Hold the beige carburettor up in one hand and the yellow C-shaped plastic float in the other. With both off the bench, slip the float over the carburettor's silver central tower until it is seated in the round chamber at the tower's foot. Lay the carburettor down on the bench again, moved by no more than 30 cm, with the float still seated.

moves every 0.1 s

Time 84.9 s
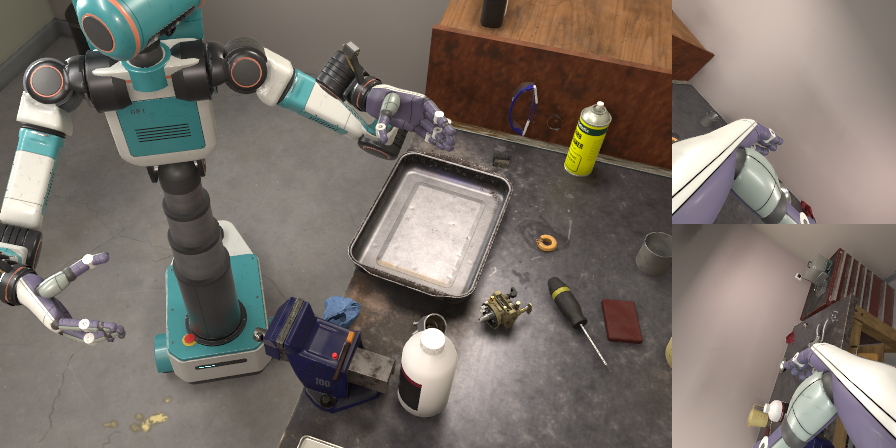C549 R414713397596486525528530409093t515490622i521603619m504605623r487605619l472601598e338769464 L534693462511498401401495489093t515510622i521397619m504395623r487394619l472399598e526763543

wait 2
R500500500 Li501500500r500508502l500502501
L500500501i502500500m501500500r500536501l501519507
L500499501m502500500r501558485l504543503
R500499501 Li502500500r503562465l509561482
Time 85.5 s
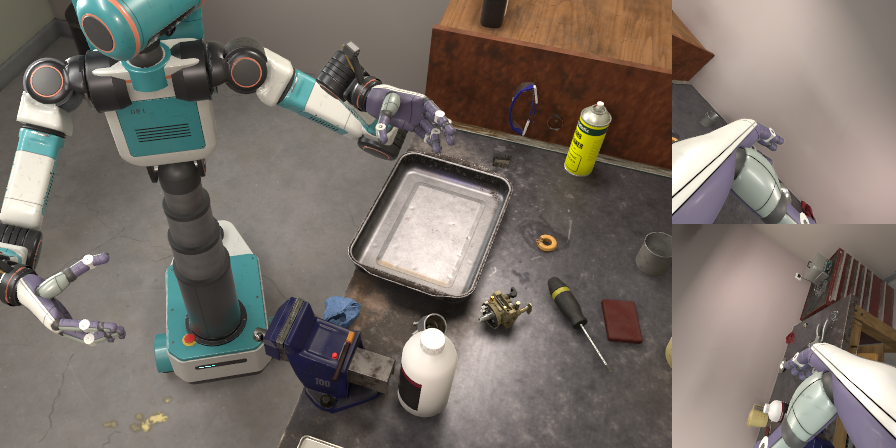C549 R414713397596486525528530409093t515490622i521603619m504605623r487605619l472601598e338769464 L534693462511498401401495489093t515510622i523397619m505395623r487428621l473417605e526763543

Lr504540462l509550468
Lr503517471l507527470
Ll503508483
Ll501501495
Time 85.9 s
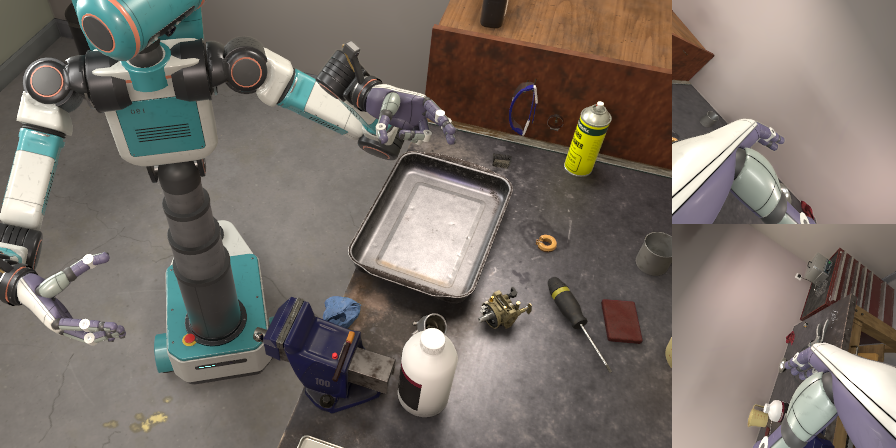C549 R414713397596486525528530409093t515490622i521603619m504605623r487605619l472601598e338769464 L534693462511498401401495489093t515510622i524397619m506395623r491468581l481467574e526763543

Lr500501497l501501498
Ri501500500r500493502l500498501 Ll501500498
Ri502500500m501500500r500464501l501481507
Rm502500500r501442485l504457503
